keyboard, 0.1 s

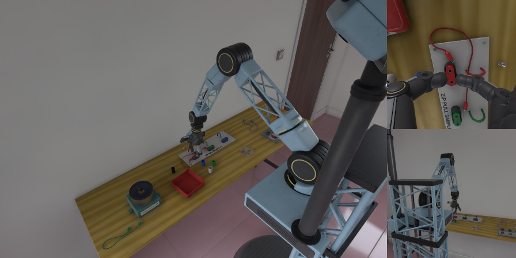R -47 986 1102, -13 99 0, -47 -6 88, 13, tips 0 -19 158, 30 124 157, 0 17 160, -30 124 157. Base. Camera 1051, -3 59 81, 100 5 0

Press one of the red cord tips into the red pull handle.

> r1 i1 l1
